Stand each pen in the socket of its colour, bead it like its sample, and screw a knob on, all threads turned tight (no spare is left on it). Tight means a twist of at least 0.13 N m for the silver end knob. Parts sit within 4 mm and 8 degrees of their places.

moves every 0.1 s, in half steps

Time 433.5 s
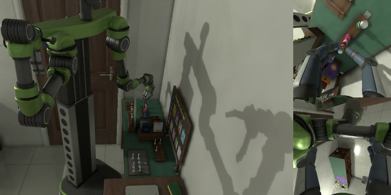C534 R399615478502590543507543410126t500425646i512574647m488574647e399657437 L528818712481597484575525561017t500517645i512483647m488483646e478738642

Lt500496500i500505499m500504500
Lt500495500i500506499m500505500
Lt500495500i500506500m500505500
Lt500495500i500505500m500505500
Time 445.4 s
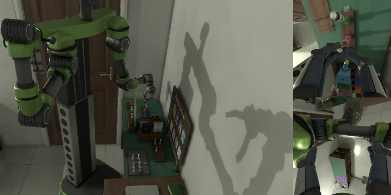C534 R399615478502590543507543410126t500425646i512574647m488574647e399657437 L528819711476597506594525476001t500510647i512489648m488495647e478737643

L496500494498654499500
L495500496498654499500t500498498i500505497m500495500
L493500497498654499500t500497497i500508496m500492500
L490500498498654499500t500496496i500510494m500490499
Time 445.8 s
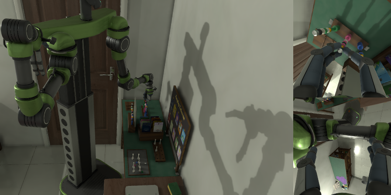C534 R399615478502590543507543410126t500425646i512574647m488574647e399657437 L527819710488597522545525414002t500510646i512490647m488492646e479737645

L489498500497654501500t500495497i500511495m500491500
L489498500497654501500t500494497i500510495m500496500
L490498502497654501500t500495500i500505499m500503501
L491498505497652501500t500501502i500493504m500510500
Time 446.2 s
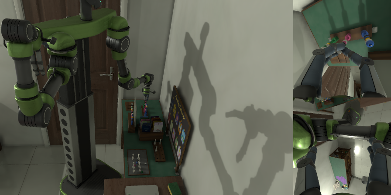C534 R400615478502590543507543410126t500425646i512574647m488574647e399657437 L526819710508597523466525409000t500508644i512498643m488485647e480737646

L492498508499652502500t500502504i500493504m500510501
L492500508499654502500t500503503i500493503m500511500
L494502508499654502500t500501502i500491503m500513498
L496502509499654502500t500499499i500489503m500514495
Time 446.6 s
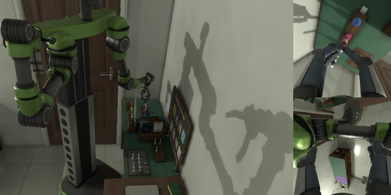C534 R399615478502590543507543410126t500425646i512574647m488574647e399657437 L526819711523597510410525464002t500512648i512492647m488493649e481737645

L498502510499654502500t500496496i500490503m500512493
L498500510499654502500
L501500509501654503500t500498498i500509497m500490501
L501500507502654501500t500499500i500509497m500490503
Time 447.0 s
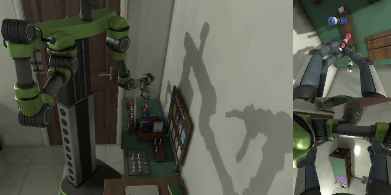C534 R400615478502590543507543410126t500425646i512574647m488574647e399657437 L526819712522597489413525542000t500510645i512485649m488500644e480737644

L503500508502654501500i500509497
L504500506502654501500i500512496m500493503
L506500507502654501500t500498500i500514494m500492503
L507500505502648501500t500497500i500516493m500491503
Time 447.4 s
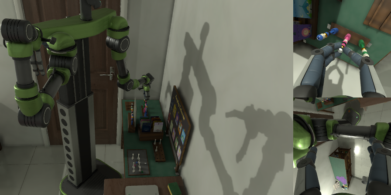C534 R399615478502590543507543410126t500425646i512574647m488574647e399657437 L527819712507597476473525593002t500511646i512492647m488490647e479738642

L505500504503626499500t500495499i500515493
L503500503503596499500t500495498i500508496m500501499
L501500503501558498500t500498499i500497502m500507497
L499500502500530500500t500500499i500493503m500507497
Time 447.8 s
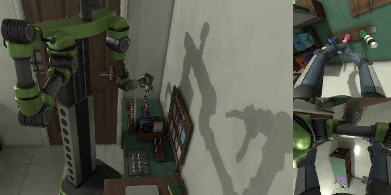C534 R400615478502590543507543410126t500425646i512574647m488574647e399657437 L528819713494597477526524593000t500509646i512501643m488486648e478738642

L499500502i500492503
Li500491504
Li500487505
Li500483505
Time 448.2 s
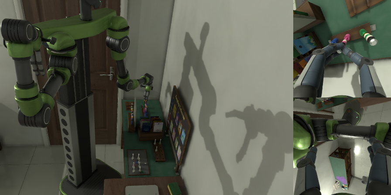C534 R400615478502590543507543410126t500425646i512574647m488574647e399657437 L528819713492597478534524591000t500509645i512494646m488488647e478738642

Li500482504
Lt500500501
Li500501500
Lm500501500
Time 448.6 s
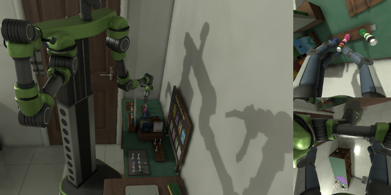C534 R399615478502590543507543410126t500425646i512574647m488574647e399657437 L528819713492597477534524591007t500509646i512479650m488491646e478738642

Lt500503499i500505498m500496500
Lt500511500i500497498m500489501
Lt500510500i500497498m500490500
Lt500507500
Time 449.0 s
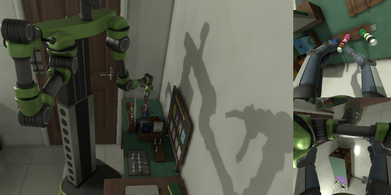C534 R399615478502590543507543410126t500425646i512574647m488574647e399657437 L528819713492597477534524591018t500517646i512481648m488484647e478738642

Li500500499
hold
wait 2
L497500503500482500500t500498500i500501500
L495500502500458500500t500494498i500504499m500504499
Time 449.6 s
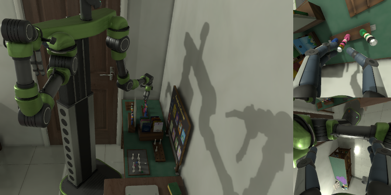C534 R399615478502590543507543410126t500425646i512574647m488574647e399657437 L528819713492597477533524591021t500519646i512481647m488481646e478738642

L493500501500420500500t500497499i500502499m500502499
L491500501500386500500t500501500i500501500m500501500
L489500500500362500500t500503501i500499501
L488498502500352500500
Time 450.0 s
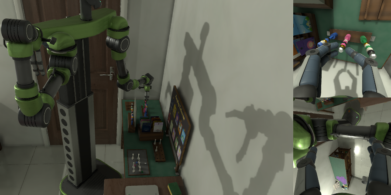C534 R400615478502590543507543410126t500425646i512574647m488574647e399657437 L527819712504597476483525595018t500518645i512483646m488483646e478738642

L489500500502348501500
L490500498502346501500
L493500497502346501500
L493500495500346500500
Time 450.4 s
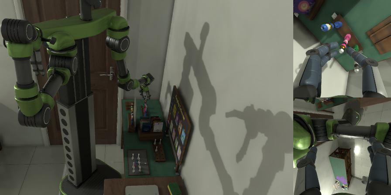C534 R399615478502590543507543410126t500425646i512574647m488574647e399657437 L526819712521597487418525552019t500518645i512482647m488482646e479737643

L496498494499346502500
L497500492499346502500
L499500493499346502500
L499500493497346501500
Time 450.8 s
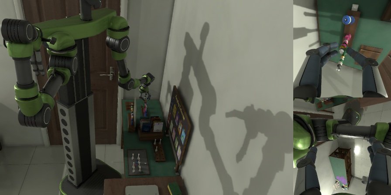C534 R400615478502590543507543410126t500425646i512574647m488574647e399657437 L526819711524597507407525474019t500519645i512482647m488482646e480737645

L502500494498348499500
L504498495498348499500
L506500496498348499500
L505500498498346499500
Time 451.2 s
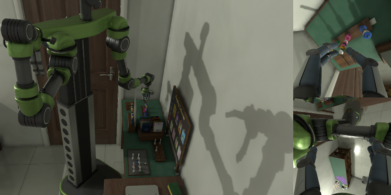C534 R399615478502590543507543410126t500425646i512574647m488574647e399657437 L527819710511597522456525414019t500519645i512482647m488482646e480737645

L507500499498346499500
L506500501498346499500
L507498503498346499500
L507500505498346499500
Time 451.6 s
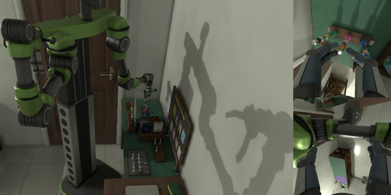C534 R400615478502590543507543410126t500425646i512574647m488574647e399657437 L528819710491597524534525409019t500519645i512482647m488482646e480737645

L507500505498346499500
L504500506499346497500
L503500508499346497500
L501500509499346497500
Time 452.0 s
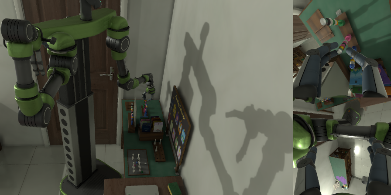C534 R399615478502590543507543410126t500425646i512574647m488574647e399657437 L528819711477597509590525465019t500519645i512482647m488482646e479737644

L500500511501346498500
L500500511501352498500
L499500508501374498500
L499500506501404498500
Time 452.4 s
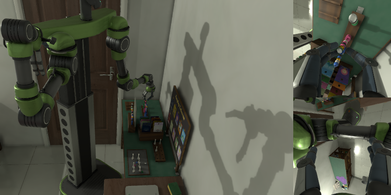C534 R399615478502590543507543410126t500425646i512574647m488574647e399657437 L528819712478597489588525540019t500519645i512482647m488482646e478738643

L498500504501442498500
hold
hold
L499500502500496500500
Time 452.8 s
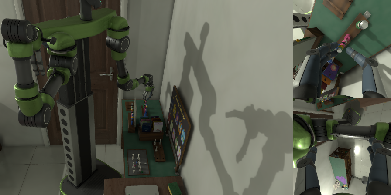C534 R400615478502590543507543410126t500425646i512574647m488574647e399657437 L528819712482597485575524561019t500519645i512482647m488482646e478738642

hold
hold
hold
Lt500492500i500508499m500510500
Lt500491500i500510499
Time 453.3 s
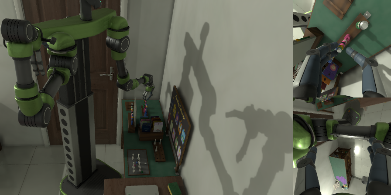C534 R399615478502590543507543410126t500425646i512574647m488574647e399657437 L528819712482597484575524562016t500517645i512484647m488484646e478738642

Lt500492500i500508500m500508500
hold
Lt500495500i500505500m500503500
Lt500494499i500506499m500505499
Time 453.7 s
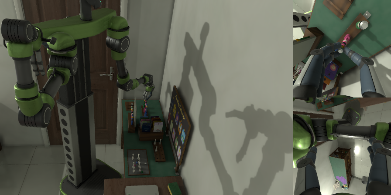C534 R400615478502590543507543410126t500425646i512574647m488574647e399657437 L528819712482597485575524562003t500511646i512490647m488490647e478738642

Lt500493498i500508498m500506499
Lt500493497i500509497m500507498
Lt500492496i500510496
Lt500492495i500510495m500506497
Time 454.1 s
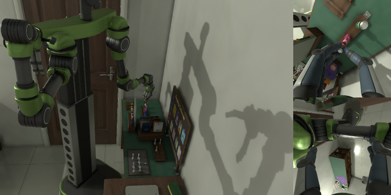C534 R399615478502590543507543410126t500425646i512574647m488574647e399657437 L528819712482597485575524562000t500509646i512492648m488493647e478738642

hold
hold
hold
hold
L500498500500516500500
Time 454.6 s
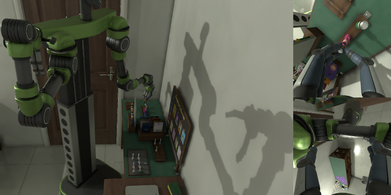C534 R399615478502590543507543410126t500425646i512574647m488574647e399657437 L528819712482597485575524562000t500510645i512493647m488493646e478738642

L501498498500538500500
L502500496500572500500
L501500494500600500500
L501500494500620500500
